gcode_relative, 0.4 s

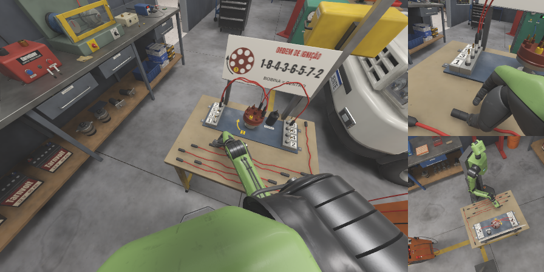R 464 -215 53, 28 32 -90, 76 -65 1, 9, tips 15 29 124, 15 63 125, 6 44 74, -10 40 66. Base. Head -18 56. Camera 117 -22 698, 53 -17 -83, -31 -95 0

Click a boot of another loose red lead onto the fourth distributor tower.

G91 G1 X9.9 Y10.9 Z-18.2 A2.1 B-1.2 C0.0 S12.6
M100 (thumb) -0.2 -1.8 0.2
M100 (index) 0.4 2.5 -0.1
